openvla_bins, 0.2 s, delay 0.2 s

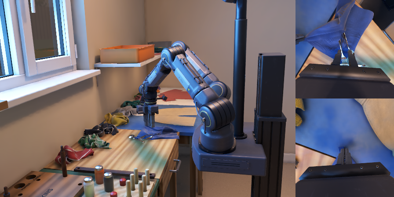R -8 158 1821, 4 97 23, 96 -10 25, 2. L 22 148 1646, 4 97 22, 34 20 -92, 22. Base. Camera 1353, -4 -97 -23

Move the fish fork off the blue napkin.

128 128 128 128 128 128 0 122 140 131 128 115 124 51 128 128 128
